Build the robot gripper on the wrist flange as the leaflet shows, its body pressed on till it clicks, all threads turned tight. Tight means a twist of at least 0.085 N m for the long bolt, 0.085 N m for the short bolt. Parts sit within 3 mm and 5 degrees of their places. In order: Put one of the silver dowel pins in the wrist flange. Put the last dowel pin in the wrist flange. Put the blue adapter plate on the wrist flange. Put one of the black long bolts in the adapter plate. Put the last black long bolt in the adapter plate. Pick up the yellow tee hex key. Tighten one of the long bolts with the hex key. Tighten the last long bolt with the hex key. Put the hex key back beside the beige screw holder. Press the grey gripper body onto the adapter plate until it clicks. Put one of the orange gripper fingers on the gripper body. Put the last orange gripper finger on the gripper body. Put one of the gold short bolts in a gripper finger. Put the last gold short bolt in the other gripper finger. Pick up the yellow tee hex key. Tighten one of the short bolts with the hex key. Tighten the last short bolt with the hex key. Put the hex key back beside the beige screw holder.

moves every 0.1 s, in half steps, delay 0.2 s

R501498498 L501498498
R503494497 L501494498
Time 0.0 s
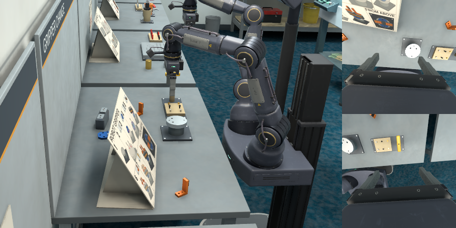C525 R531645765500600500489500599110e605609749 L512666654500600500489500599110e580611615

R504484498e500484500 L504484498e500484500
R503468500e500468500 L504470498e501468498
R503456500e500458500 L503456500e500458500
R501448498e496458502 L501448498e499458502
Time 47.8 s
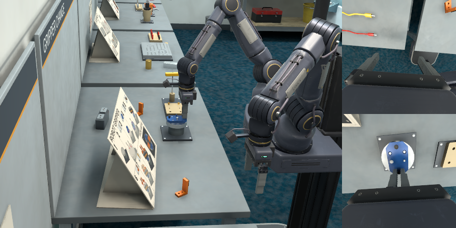C525 R529708679500600500489500599009e570592715 L575680520500600500489500599110e622582569

hold
R502498501
R502498501500500500511
hold
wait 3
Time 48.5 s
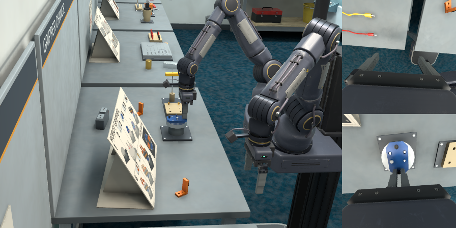C525 R530708679500600500489500599016e569592715 L575680520500600500489500599110e622582569

hold
R502480504
R502460510500500500521
R497450534
R492450564
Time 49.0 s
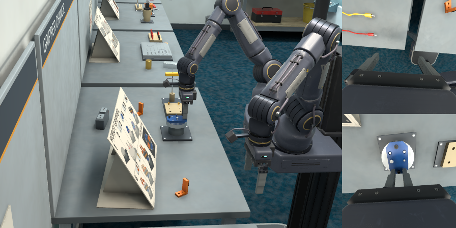C525 R529706679500600500489500599019e570592715 L575680520500600500489500599110e622582569

R487460589
R485470600
R486476603
R486476603
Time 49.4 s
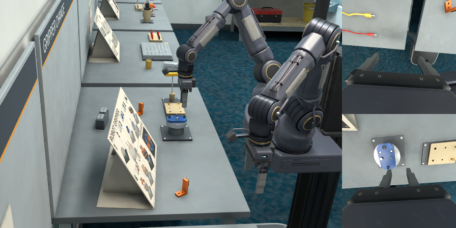C525 R528696691500600500489500599040e579588723 L575680520500600500489500599110e622582569

R487476605
R487476605
R486476606
R487476602
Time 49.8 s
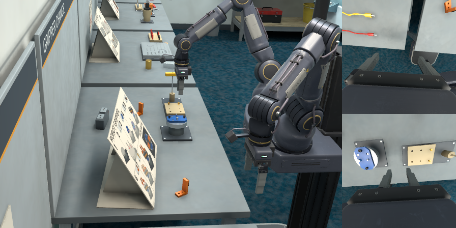C525 R524692710500600500489500599040e585587730 L575680520500600500489500599110e622582569

R487476602
R485476600
R486476603
R486476603
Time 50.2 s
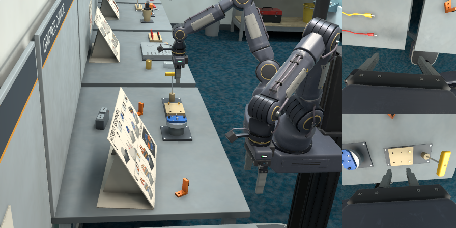C525 R520686735501600500489501599040e588588735 L575680520500600500489500599110e622582569

R487482596
R490492586
R496510554
R499522526
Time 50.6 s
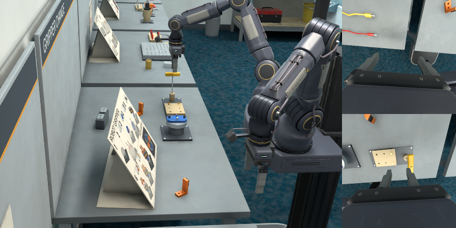C525 R517681757501600500489501599040e586591740 L575680520500600500489500599110e622582569

R500516506
hold
R501500498
hold
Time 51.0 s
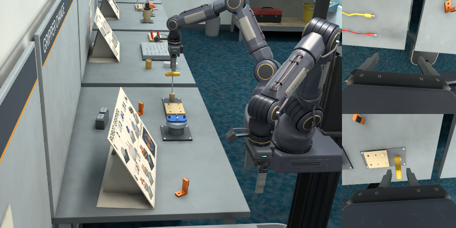C525 R516685765501600500489500599040e583594742 L575680520500600500489500599110e622582569

hold
hold
R501518498
R503540497
R504554498498500499500
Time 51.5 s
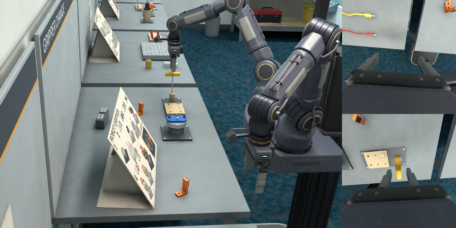C525 R516685765501600500489500599040e583594742 L575680520500600500489500599110e622582569

R504556498497500497500
R503544500
R503528500
R503512500
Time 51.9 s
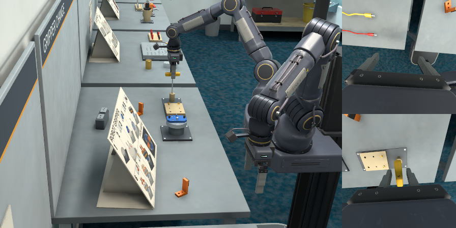C525 R516695764502600499489501599040e579597744 L575680520500600500489500599110e622582569

hold
R503500500
R503500500500500500460
hold
hold
